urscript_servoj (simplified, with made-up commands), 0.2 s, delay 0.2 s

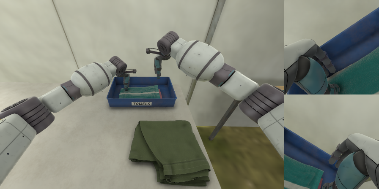R joints 104 28 -63 80 47 -81 45, 934 -106 173, -3 0 -100, 100 0 -3, 52, tips 21 22 153, 30 94 155, 6 95 155. L joints 98 27 -67 71 44 -68 43, 967 121 42, -3 0 -100, -100 0 3, 31, tips 21 -32 153, 30 -83 155, 6 -84 154. Torso joints 394. Base. Head 0 39. Camera 235 0 555, 78 0 -63, 0 -100 0
right: servoj([1.8237, 0.4958, -1.1061, 1.4000, 0.8272, -1.4102, 0.7819])
right: rq_move(143)
right: set_thumb([0.021, 0.022, 0.153])
right: set_index([0.030, 0.094, 0.155])
right: set_middle([0.006, 0.095, 0.155])
left: servoj([1.7185, 0.4649, -1.1677, 1.2380, 0.7730, -1.1899, 0.7440])
left: rq_move(189)
left: set_thumb([0.021, -0.032, 0.153])
left: set_index([0.030, -0.083, 0.155])
left: set_middle([0.006, -0.084, 0.154])
set_torso([0.394])
set_base([0.000, 0.000, 0.0000])
set_head([0.0011, 0.6809])

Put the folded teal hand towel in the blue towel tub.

right: servoj([1.8260, 0.4972, -1.1038, 1.4045, 0.8303, -1.4168, 0.7818])
right: rq_move(141)
left: servoj([1.7139, 0.4643, -1.1683, 1.2358, 0.7685, -1.1842, 0.7449])
left: rq_move(190)
left: set_middle([0.006, -0.083, 0.154])
